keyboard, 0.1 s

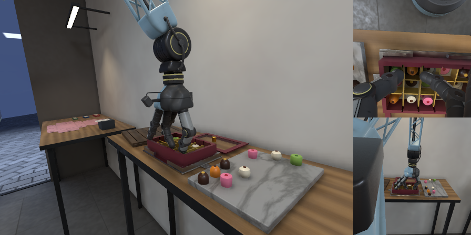R -10 173 505, -1 100 1, -59 -1 80, 30, tips 0 -28 176, 30 114 166, 0 25 178, -30 118 163. Camera 232, -1 18 98, 100 6 0

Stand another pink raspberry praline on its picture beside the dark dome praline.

> ring 0 1 -1
